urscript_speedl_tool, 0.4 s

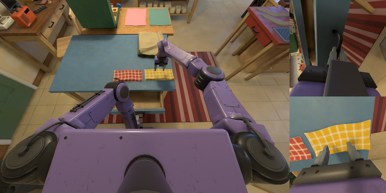R 120 634 527, 0 100 0, 100 0 1, 57. L -61 784 160, -1 62 79, 2 79 -62, 12. Base. Head 0 66. Camera 1485, 0 91 40, 100 0 0

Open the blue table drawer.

speedl(in_tool([0.000, 0.000, 0.000, 0.00, 0.00, 0.00]), a=5) # right
rq_move(101) # right
speedl(in_tool([0.000, 0.016, -0.021, 0.00, 0.00, 0.00]), a=5) # left
rq_move(255) # left
set_base([0.000, 0.000, 0.000])
set_head([0.00, 0.00])
